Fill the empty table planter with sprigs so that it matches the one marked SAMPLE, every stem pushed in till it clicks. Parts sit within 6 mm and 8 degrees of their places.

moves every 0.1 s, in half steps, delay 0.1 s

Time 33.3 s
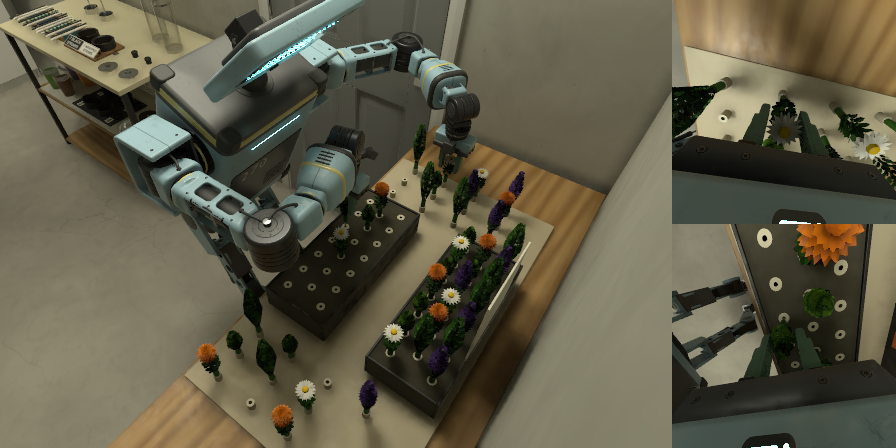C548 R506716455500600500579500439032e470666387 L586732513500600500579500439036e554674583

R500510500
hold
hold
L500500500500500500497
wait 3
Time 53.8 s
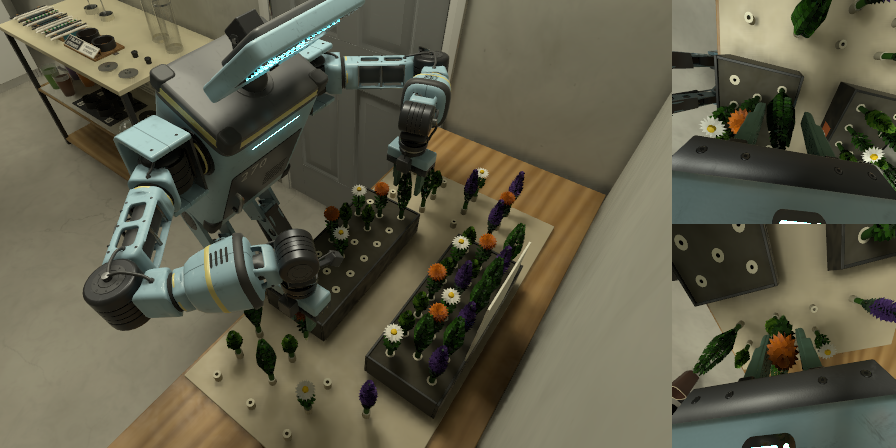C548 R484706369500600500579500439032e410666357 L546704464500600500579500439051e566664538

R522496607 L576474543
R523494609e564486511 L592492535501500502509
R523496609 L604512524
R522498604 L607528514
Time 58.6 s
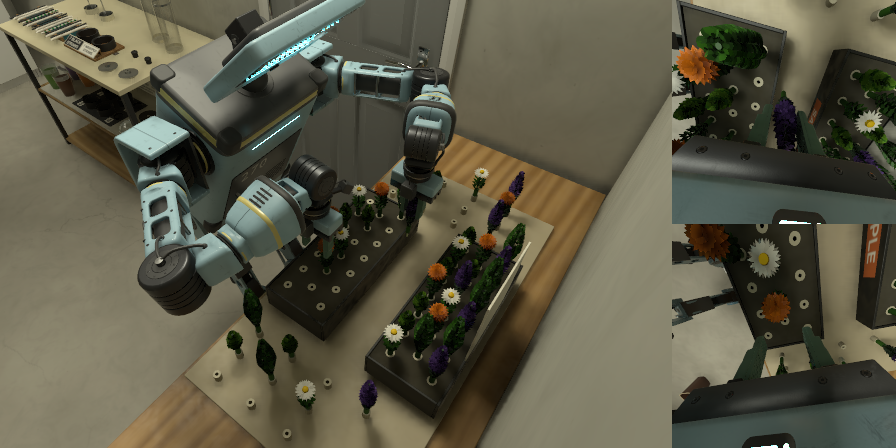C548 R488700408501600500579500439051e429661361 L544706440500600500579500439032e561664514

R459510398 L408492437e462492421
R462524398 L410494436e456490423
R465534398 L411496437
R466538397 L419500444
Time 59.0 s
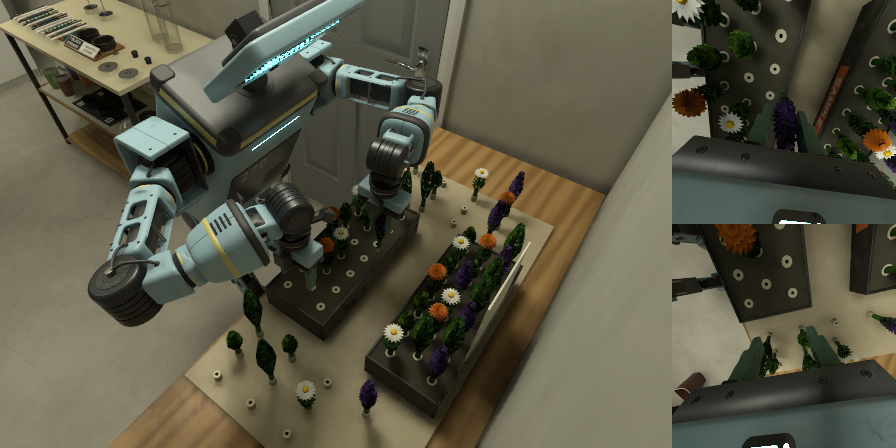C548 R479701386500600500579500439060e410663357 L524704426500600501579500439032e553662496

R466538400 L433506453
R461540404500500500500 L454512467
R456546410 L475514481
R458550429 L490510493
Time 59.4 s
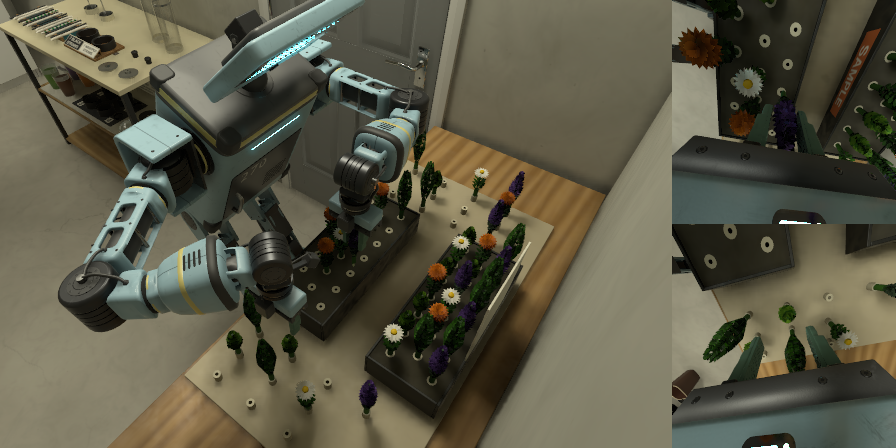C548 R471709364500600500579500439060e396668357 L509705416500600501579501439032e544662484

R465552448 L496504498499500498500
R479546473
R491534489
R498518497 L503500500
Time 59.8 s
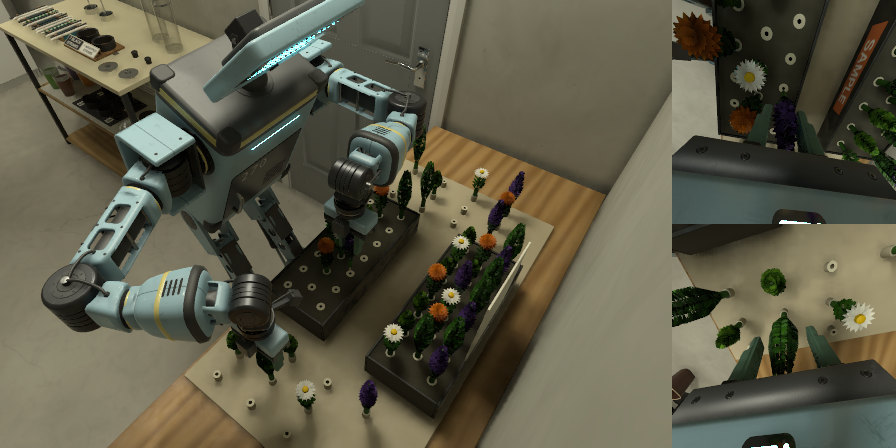C548 R463720353500600500579500439060e387671359 L508706415500600500579500439032e543663483

hold
hold
hold
hold
R501500502500500500471 L500508503
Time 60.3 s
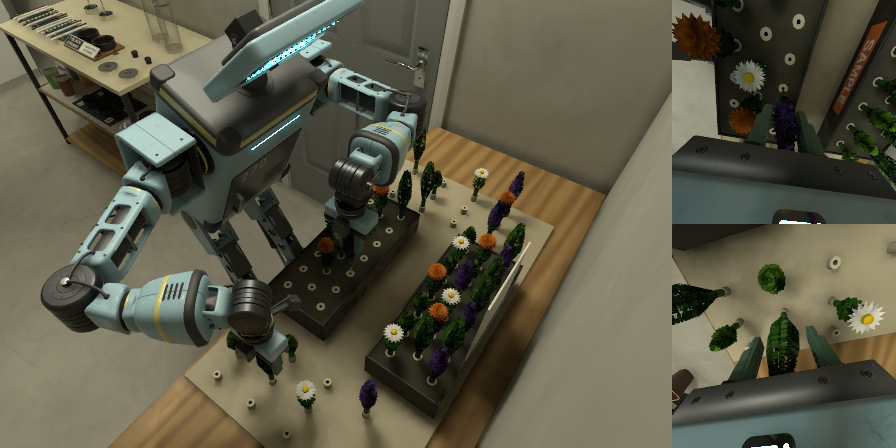C548 R463722352500600500579500439060e387672359 L508706415500600500579500439032e543662483

L500516503
L500520500
L500518497
L499516498
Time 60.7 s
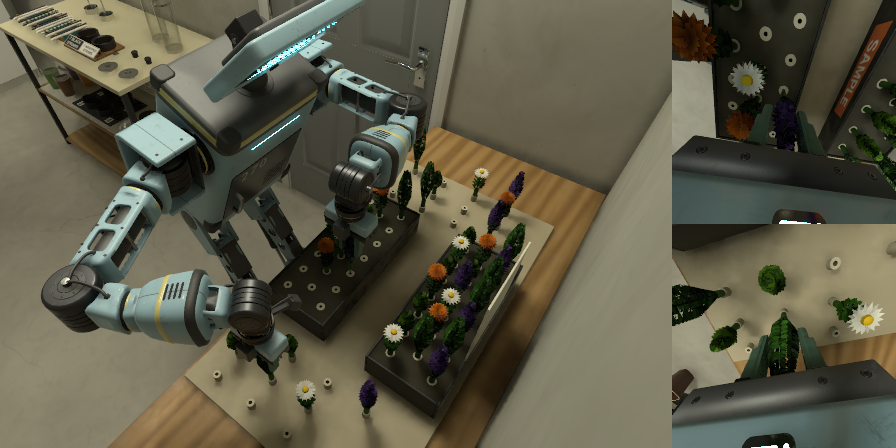C548 R463722352500600500579500439036e387672359 L508709415500600500579500439032e543664483

L500510500
hold
L500502500
hold
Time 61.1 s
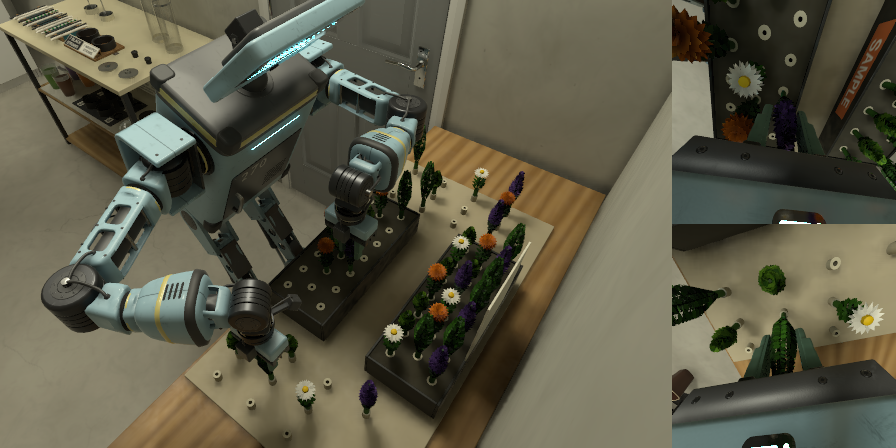C548 R463722352500600500579500439033e387672359 L508711415500600500579500439032e543665483

hold
L500510500
L500520500
L501524502
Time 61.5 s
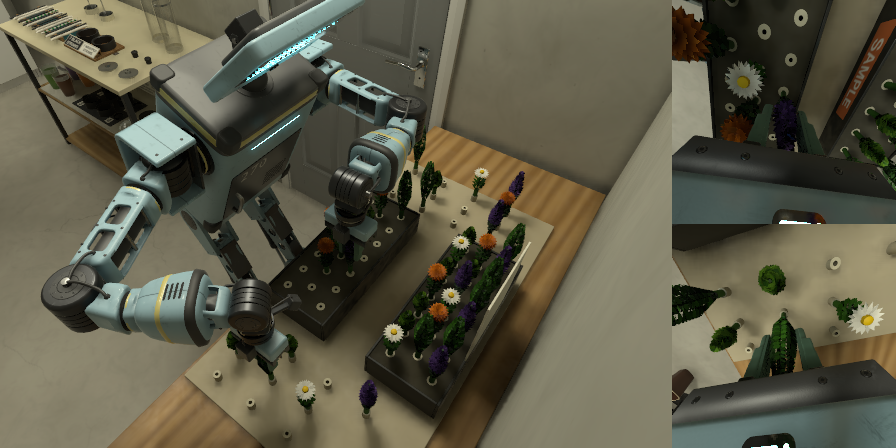C548 R463722352500600500579500439033e387672359 L508713415500600500579500439032e543666483

R502498499 L501518502
R500488500 L500512500
R500476500 L500512500501500502516
R500460497e502482499 L500510500501500502500
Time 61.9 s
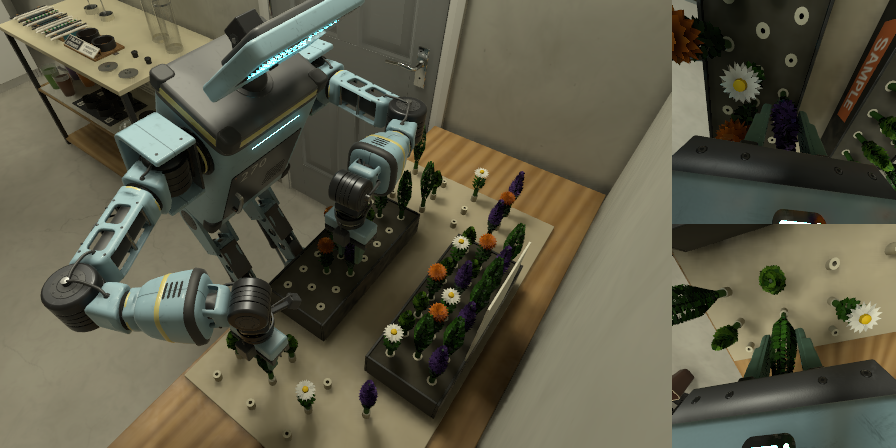C548 R463720353500600500579500439033e387672359 L508715415501600500579499439037e543668483

R502448499 L500502500e501494502
R500442513 L498490501
R498448530 L500488500
R500454556 L500488500
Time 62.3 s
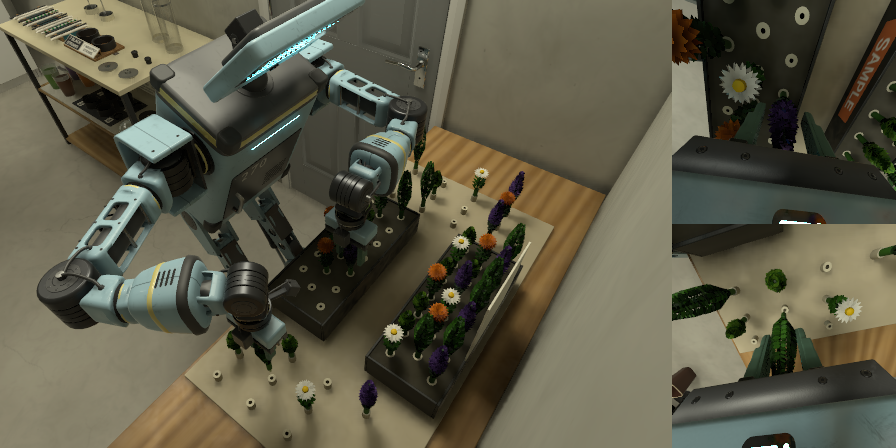C548 R463710354500600500579500439033e387668359 L508715415500600500579500439051e543667483

R509454577 L500482500
R523462589 L506466508
R538470589 L513450517
R555480584 L532440536
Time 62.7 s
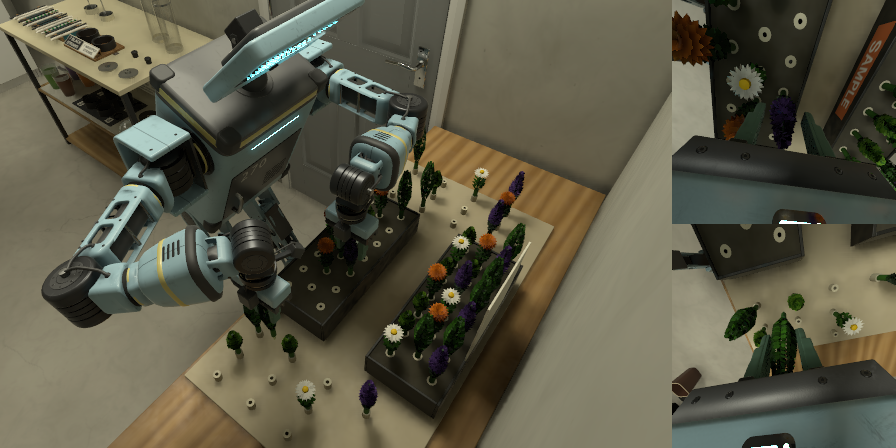C548 R466701371500600500579500439033e391665358 L509709416500600500579500439051e544665484

R567486577 L549438551
R575492571e597484501 L568450559
R578496569 L582466561500500500509e545476571
R577498567500500500500 L590484557e542480574
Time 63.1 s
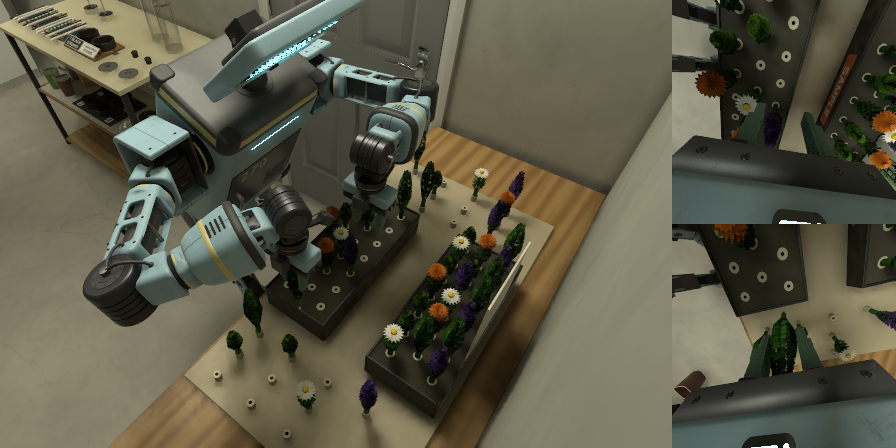C548 R481698387500600500579500439033e410663357 L521698427500600500579500439051e551660494

R573502565 L593494555e537494575
R565506556 L597502551e532506571
R554512544 L596506550e528512569
R535518529 L596508550e523510563
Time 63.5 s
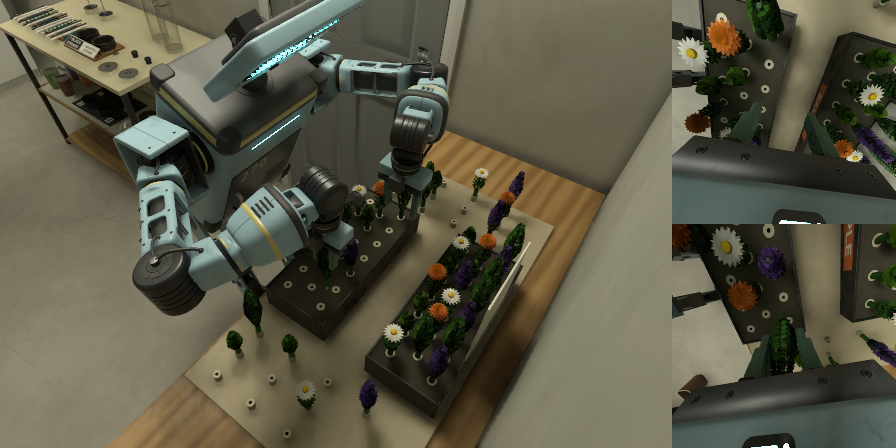C548 R496699400500600500579500439033e430661361 L541697439500600499579500439060e559658510

R518518517 L596504550e518504559
R505510506 L598500548
R501504502 L600502544
L604506534
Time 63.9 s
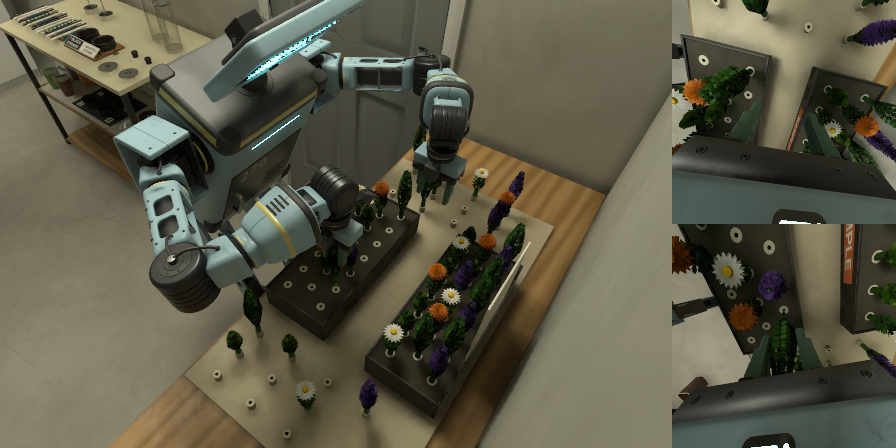C548 R499702403500600500579500439033e436662363 L562698449500600499579499439060e563659523

L603510516
L603518496
L601528483502500499500
L594540478
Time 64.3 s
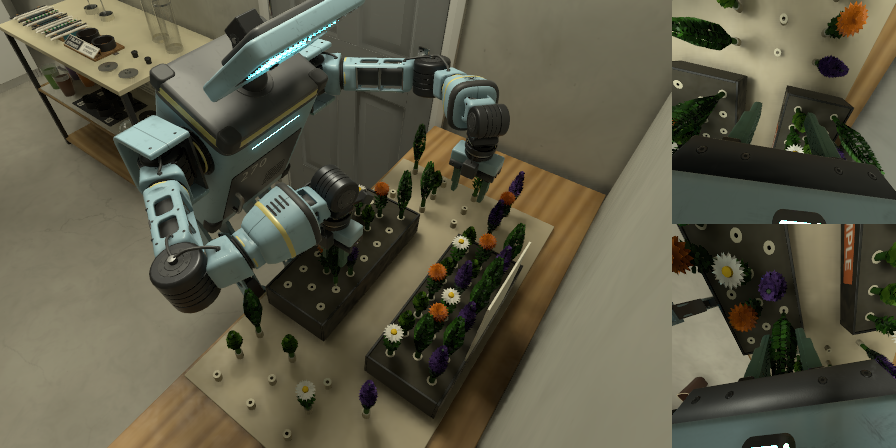C548 R500702403500600500579500439033e436662363 L584701451500600500579500439060e564661525

L587552481
L572566495e492520460
L556574510e498524481
L539574518
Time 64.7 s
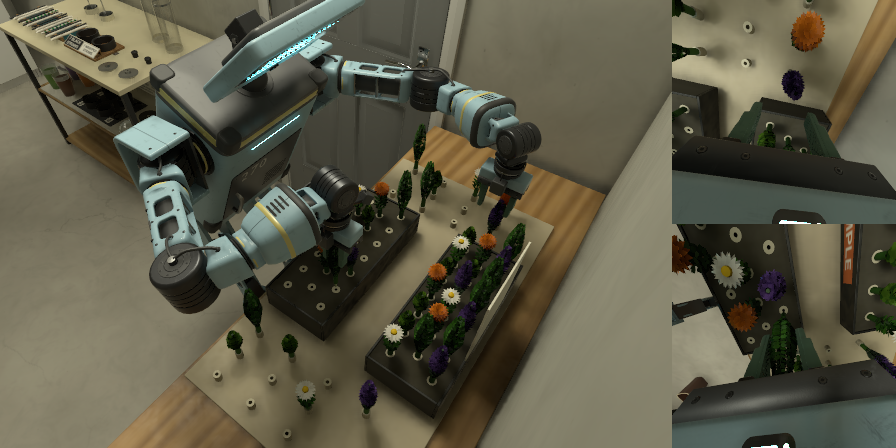C548 R500702403500600500579500439033e436662363 L602713450500600500579501439060e562665515

L524568522
L512552516
L505534506
L501518502
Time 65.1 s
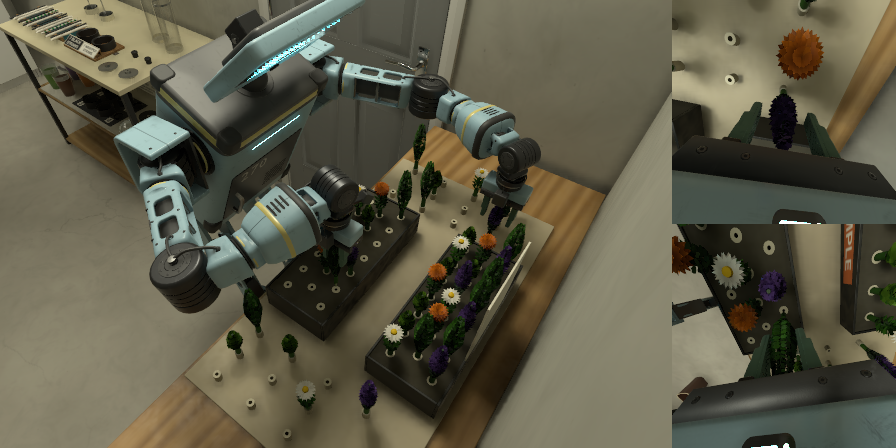C548 R500702403500600500579500439033e436662363 L606726453500600500579500439060e562671517

hold
hold
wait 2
R500508500 L500500500500500500471
R501516502
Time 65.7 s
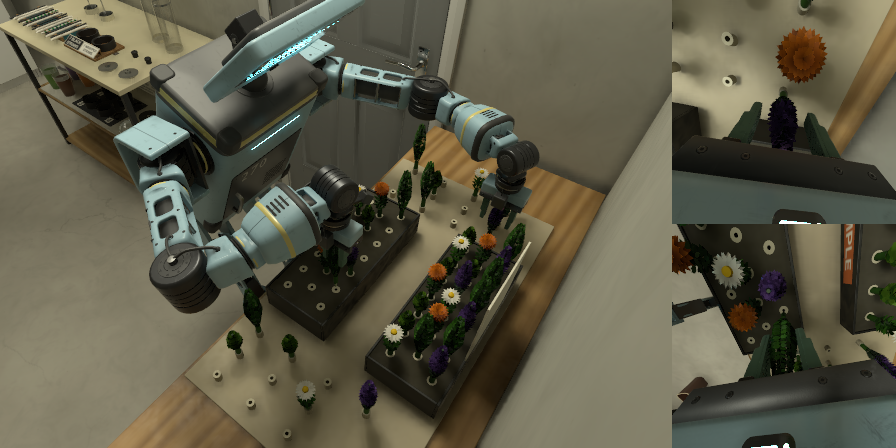C548 R500702403500600500579500439033e436662363 L606727453500600500579500439060e562672517

R500520500
R499520498
R499516498
R500512500
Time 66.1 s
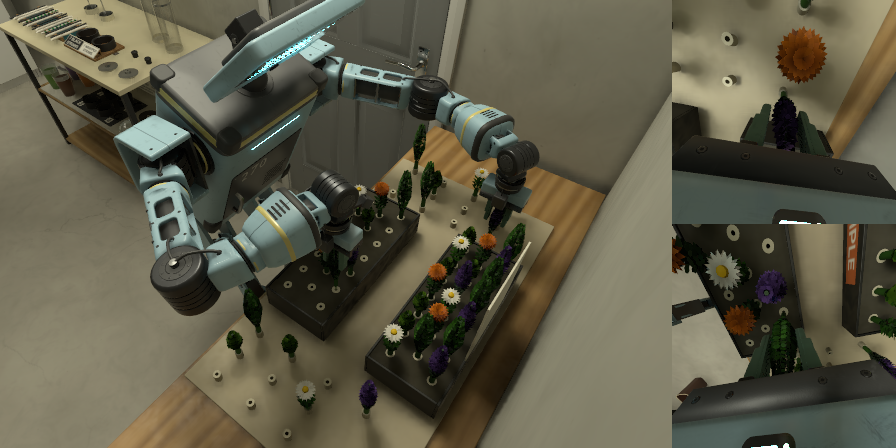C548 R500706403500600500579500439033e435664362 L606727453500600500579500439035e562672517

hold
hold
L500500500500500500497
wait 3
R500510500 L500488500
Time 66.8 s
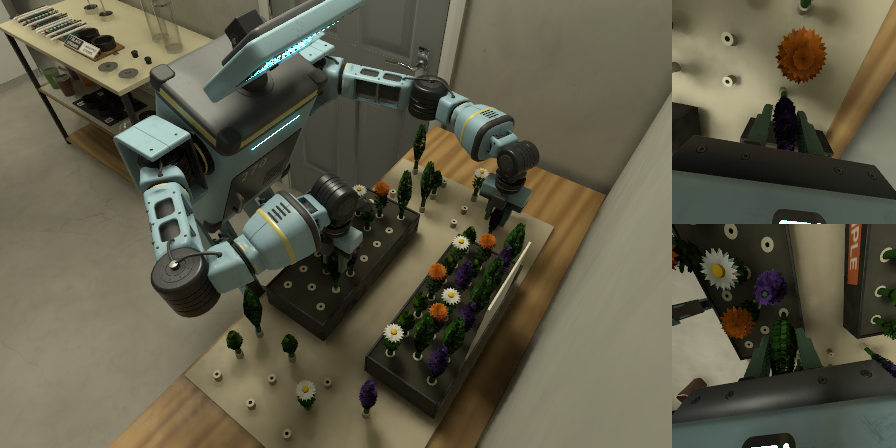C548 R500707403500600500579500439033e435665362 L606727453500600500579500439032e562672517

R500520500 L500474500
R498524501 L500458500
R500520500500500500497 L497448500
R500514500 L484446499
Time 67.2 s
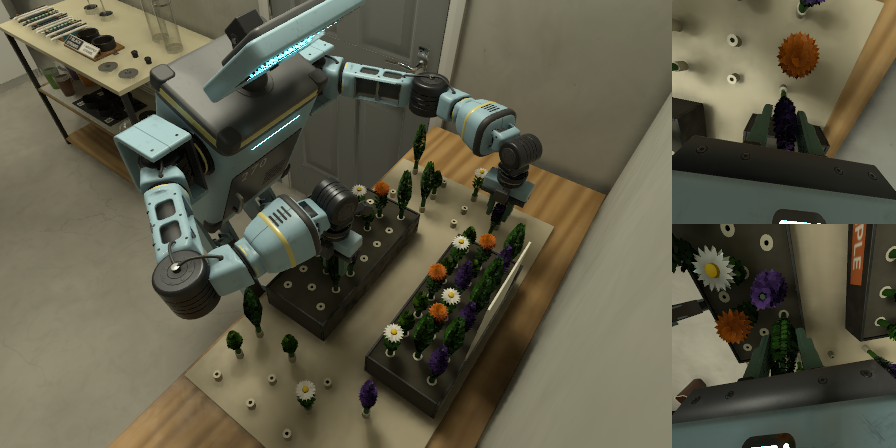C548 R499710403500600500579500439034e435666362 L606721453500600500579500439032e562670517

R499514498500500500516 L466450496
R500510500 L438458495e509478531
R502504499 L411462493
R500490500 L394470496
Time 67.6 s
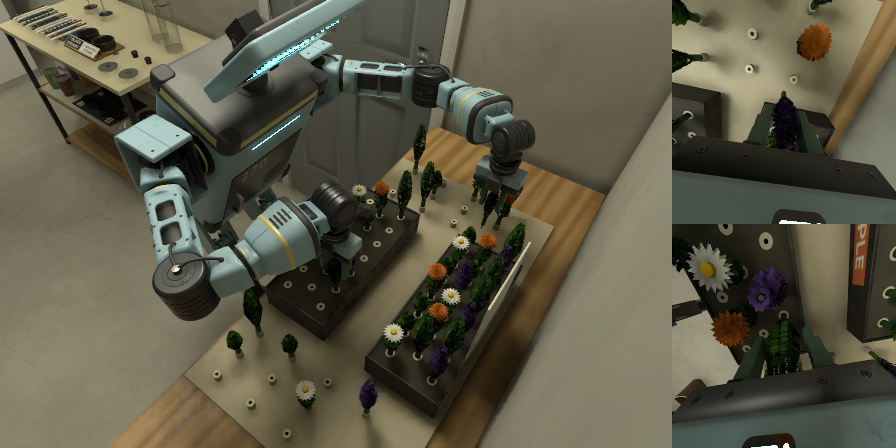C548 R500712403500600500579500439051e435667362 L596710453501600500579499439032e563665521

R500488500 L390482494
R500488500 L390490491
R499484498 L389494484500500503500e500496500
R495470494 L389494480
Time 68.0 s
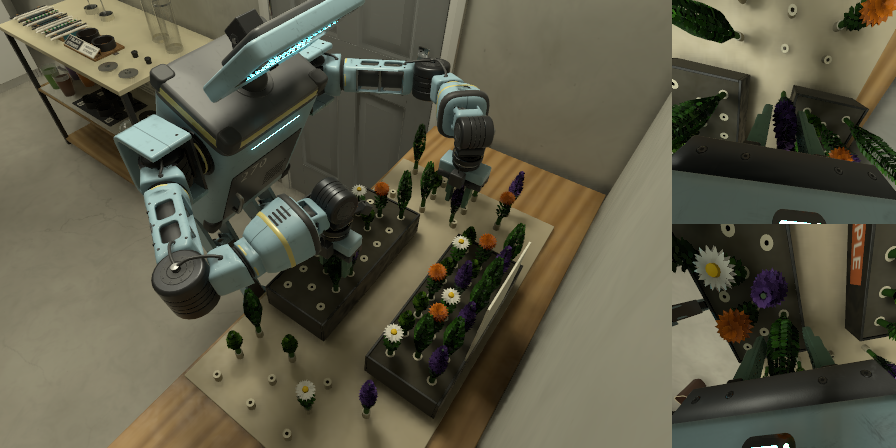C548 R499709403500600500579500439051e435666362 L573706451501600500579499439032e565665527

R490458487 L389492474
R482462476 L392490467
R475474464 L395488462
R467498450 L396488466e484486447
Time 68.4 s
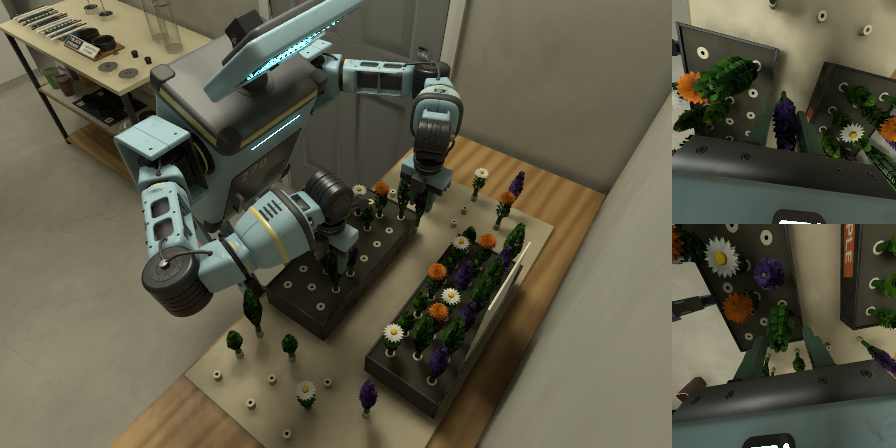C548 R497702399501600500579500439051e432663361 L550704446500600500579499439032e563664522

R459518440 L392490475
R453542435 L391494486
R451558437500500500509 L393498492
R455568439 L405504498
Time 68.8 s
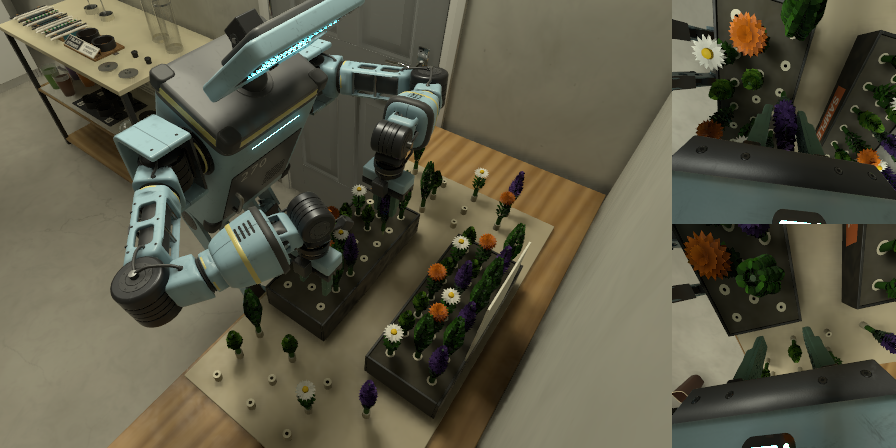C548 R488707386500600500579500439051e420666358 L527703441500600500579500439032e560661511

R461570439e436522496 L423510501
R461568439 L448518502
R461564439 L471520502
R465562448 L488514501
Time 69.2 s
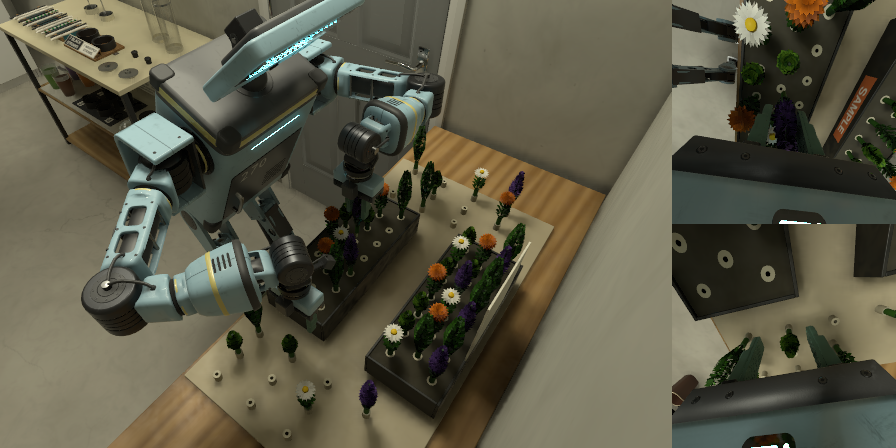C548 R479722373500600500579500439060e405671357 L512705441500600500579500439032e557662503

R474554462
R486540478
R493528490
R498516497
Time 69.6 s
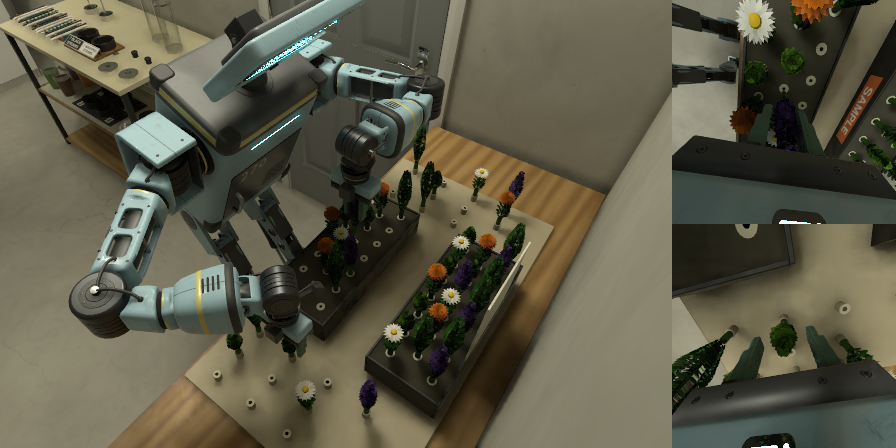C548 R474732366500600500579500439060e397675357 L511706441500600500579500439032e556663503

hold
hold
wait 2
R500498500500500500471 L500508500
L500516500
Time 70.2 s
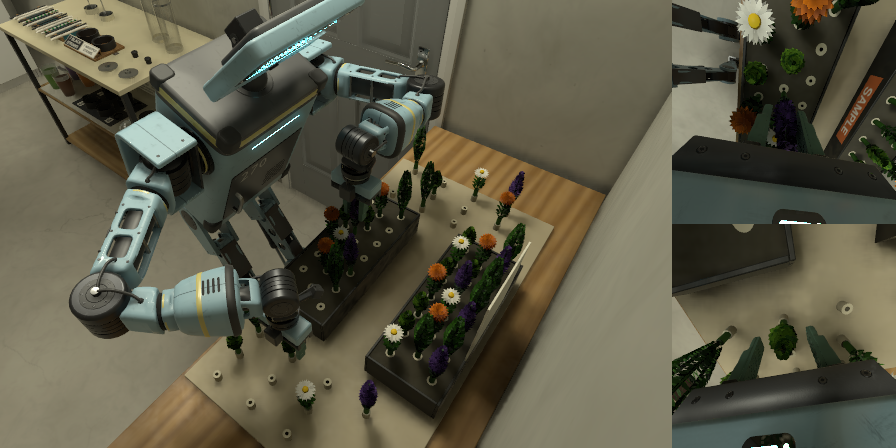C548 R474734366500600500579500439060e397676358 L511706441500600500579500439032e557663503

L500522500
L500520497
L499516498
L500510500e500498500
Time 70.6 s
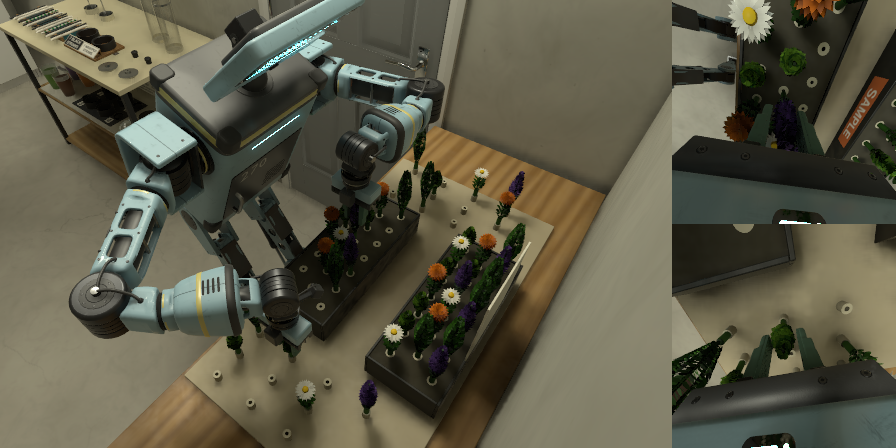C548 R474733366500600500579500439034e397676358 L512711441500600500579500439032e557665503

hold
R500500500500500500497
hold
hold
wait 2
